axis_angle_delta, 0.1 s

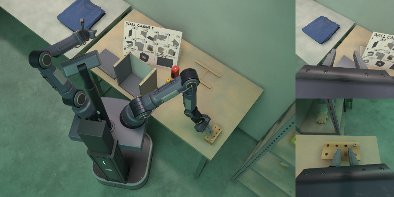R 80 -644 67, -29 -67 -69, -92 39 1, 20. L 536 218 377, 76 2 -65, 3 -100 0, 50. Base. Camera -649 -440 1924, 44 12 -89, 18 -98 -4

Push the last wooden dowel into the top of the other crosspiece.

right position: 0.0 0.0 -0.2
base: 0.0 0.0 0.0
